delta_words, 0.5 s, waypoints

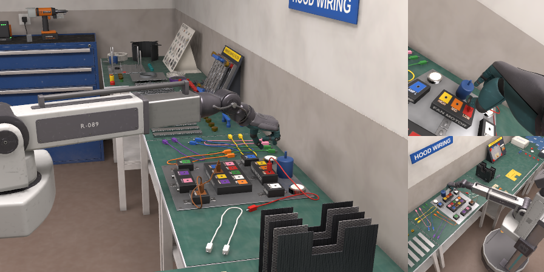R 201 552 1525, 18 95 25, 94 -24 24, 12, tips 18 27 122, 15 72 123, 6 37 88, -9 32 78, -18 32 71. Base. Camera 678, 0 33 95, 100 0 0

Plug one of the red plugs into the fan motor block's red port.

R open 10t538577451i511567471m498606515r491607516l479583516
